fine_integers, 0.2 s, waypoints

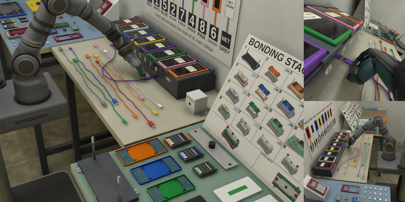R 519 -86 16, 40 -1 -92, -6 -100 -2, 8, tips 14 25 90, 15 54 92, 6 36 62. Base. Camera -147 -1376 802, 41 74 -54, 88 -47 2
51917,-8576,1598,-30664,1039,-6455,818,1443,2454,9015,1458,5418,9152,551,3646,6204,0,0,0

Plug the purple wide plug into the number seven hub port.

51908,-8586,1545,-30671,1058,-6482,794,1428,2434,9017,1451,5443,9144,551,3653,6169,-9,-4,0
